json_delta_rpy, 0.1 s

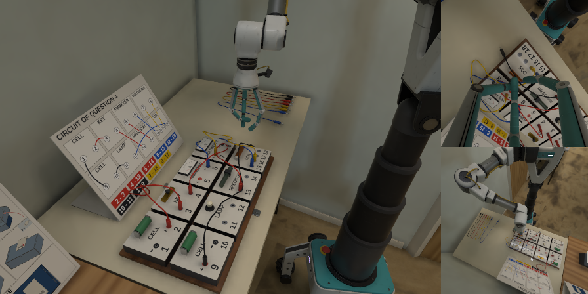R 466 -106 158, 0 2 -100, -5 100 2, 20, tips 0 -2 198, 23 14 199, 18 -10 178. Base. Camera 444 753 711, 9 -79 -60, -99 -12 0

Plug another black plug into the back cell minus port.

{"arm": {"position": {"x": -0.7, "y": -10.8, "z": -16.4}, "rotation": {"roll": -0.9, "pitch": 0.7, "yaw": 0.7}}}
